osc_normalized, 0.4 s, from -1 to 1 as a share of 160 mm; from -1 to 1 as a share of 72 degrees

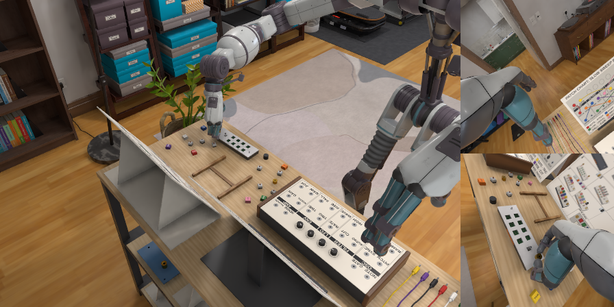R 632 -363 23, -12 -14 -98, 66 73 -19, 7, tips 24 39 133, 26 77 135, 9 55 86. L 771 487 483, 0 0 -100, -100 0 0, 119, tips 22 14 152, 30 -130 154, 6 -130 154. Base. Camera 1186 669 936, -38 -65 -66, -86 52 -1

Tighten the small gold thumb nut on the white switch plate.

[0.012, 0.015, -0.001, 0.004, -0.001, 0.415, 0.88, 0.000, 0.000, 0.000, 0.000, 0.000, 0.000, 0.000, 0.000, 0.000, 0.000, 0.000, 0.000, 0.000, 0.000, 0.000, -1.00, 0.000, 0.000, 0.000, 0.000, 0.000, 0.000, 0.000, 0.000, 0.000, 0.000, 0.000, 0.000]
